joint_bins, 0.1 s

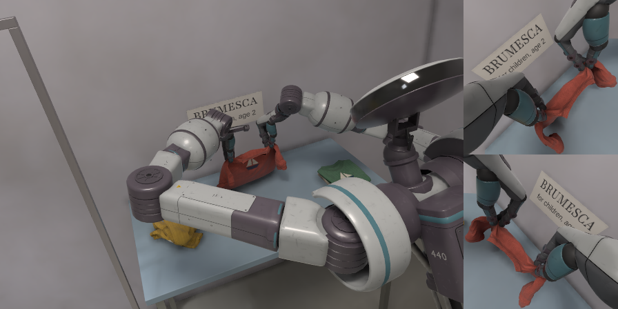R joints 96 27 -56 100 46 -87 42, 816 -11 226, 1 0 -100, 97 26 1, 0, tips 21 48 154, 31 64 155, 6 63 153. L joints 128 48 -100 99 74 -54 36, 828 166 221, 1 0 -100, -93 37 -1, 0, tips 22 -48 154, 29 -67 155, 5 -62 154. Torso joints 422. Base. Camera -385 609 1030, 80 -30 -53, -42 -90 -13

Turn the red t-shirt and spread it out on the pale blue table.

133 125 130 122 130 126 125 0 128 128 128 128 128 128 128 128 128 131 125 130 121 134 126 121 0 128 128 128 128 128 128 128 128 128 128 128 128 128
